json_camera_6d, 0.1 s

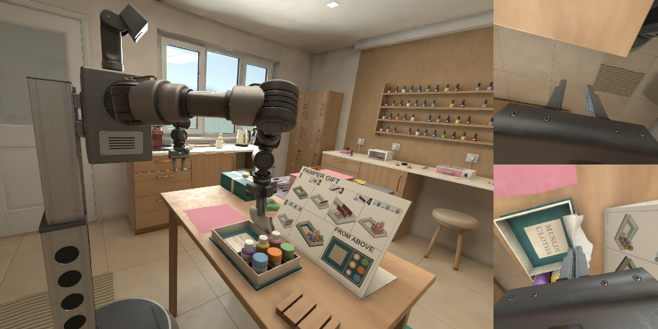R 53 179 824, -1 96 27, 82 -14 56, 3. L -410 32 1330, -8 97 22, -82 6 -57, 36. Base. Camera 466, 8 -97 -22
{"right": {"position": [0.053, 0.179, 0.824], "rotation": [-0.573, -0.225, 0.788, 0.819, -0.144, 0.555], "gripper": 0.003}, "left": {"position": [-0.410, 0.032, 1.330], "rotation": [0.569, 0.229, -0.790, -0.818, 0.063, -0.571], "gripper": 0.036}, "base": [0.000, 0.000, 0.000]}

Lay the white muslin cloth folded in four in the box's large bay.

{"right": {"position": [0.033, 0.192, 0.812], "rotation": [-0.573, -0.231, 0.786, 0.819, -0.209, 0.535], "gripper": 0.000}, "left": {"position": [-0.410, 0.032, 1.330], "rotation": [0.570, 0.229, -0.789, -0.818, 0.063, -0.572], "gripper": 0.036}, "base": [0.000, 0.000, 0.000]}
